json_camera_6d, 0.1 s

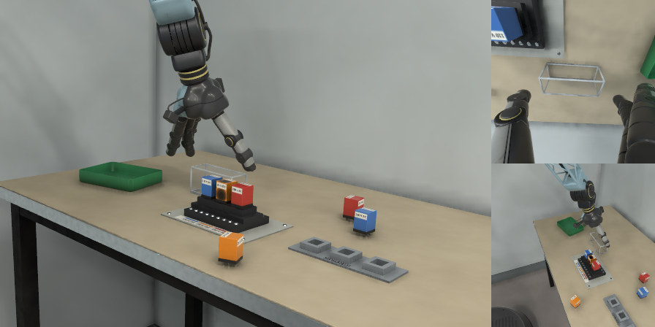R -63 -20 1255, 22 85 48, -74 -17 65, 152, tips 0 -91 176, 30 115 165, 0 87 178, -30 116 163. Camera 347, 4 -98 -21
{"arm": {"position": [-0.063, -0.020, 1.255], "rotation": [-0.635, 0.493, -0.594, -0.741, -0.173, 0.649], "gripper": 0.152, "thumb": [0.000, -0.091, 0.176], "index": [0.030, 0.115, 0.165], "middle": [0.000, 0.087, 0.178], "ring": [-0.030, 0.116, 0.163]}}

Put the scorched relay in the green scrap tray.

{"arm": {"position": [-0.060, -0.057, 1.235], "rotation": [-0.719, 0.441, -0.538, -0.671, -0.240, 0.701], "gripper": 0.140, "thumb": [0.000, -0.083, 0.175], "index": [0.030, 0.124, 0.157], "middle": [0.000, 0.078, 0.178], "ring": [-0.030, 0.124, 0.157]}}
